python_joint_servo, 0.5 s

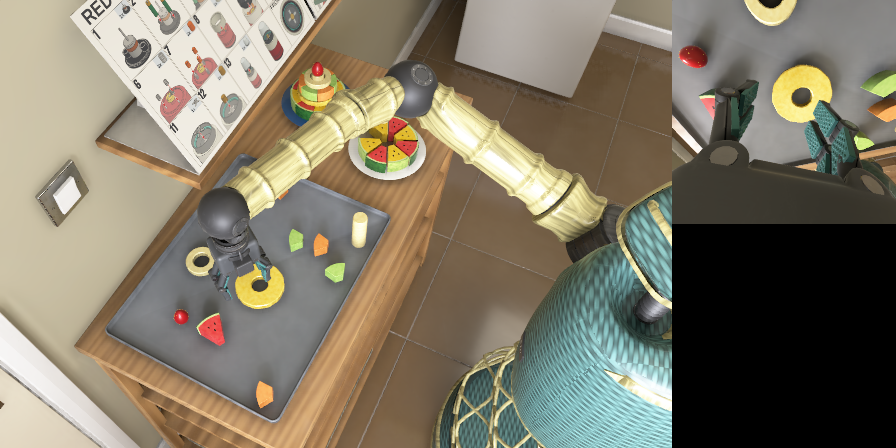R joints 114 20 83 82 -67 -96 -71, 780 41 944, -2 -1 -100, -73 -68 2, 72. Torso joints 379. Camera 481 570 2036, 11 -53 -84, -97 -22 1
arm.servo_j([1.986, 0.343, 1.451, 1.437, -1.176, -1.668, -1.232])
arm.gripper.move(0.072)
torso.move(0.379)

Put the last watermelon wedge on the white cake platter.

arm.servo_j([1.948, 0.160, 1.458, 1.226, -1.204, -1.662, -1.355])
torso.move(0.380)
